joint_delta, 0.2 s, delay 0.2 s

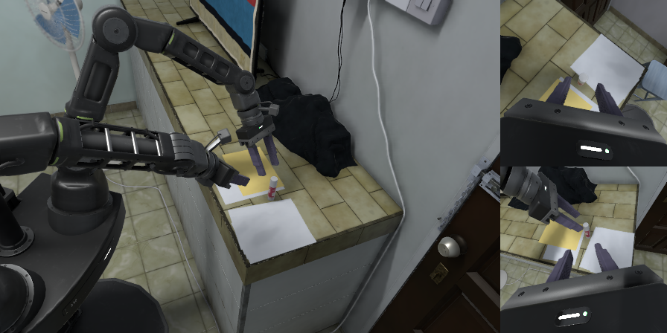R joints -62 33 -16 102 24 18 142, 447 282 204, 32 63 -71, 89 -45 0, 48. L joints 27 8 -8 105 17 42 105, 508 428 125, 45 -21 -87, -43 -90 0, 54. Torso joints 539. Camera 606 -362 857, -14 72 -68, 96 26 8

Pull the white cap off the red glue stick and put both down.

L496555506496520449493479
